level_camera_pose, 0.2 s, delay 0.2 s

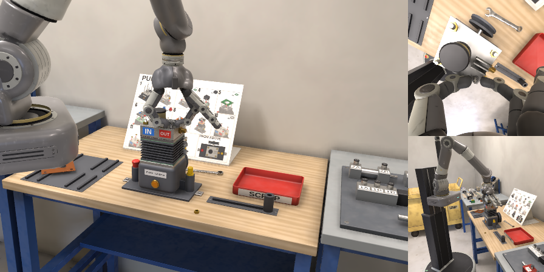R -76 359 1113, 0 100 0, 98 0 17, 16, tips 0 -21 158, 30 125 157, 0 18 160, -30 125 157. Base. Camera 1354, 1 33 95, 100 -4 0
R481590528500600500598500517016t500500500i500500500m500500500r500500500 B500500500

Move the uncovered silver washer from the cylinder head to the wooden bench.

R481590528500600500599500517015r500500501
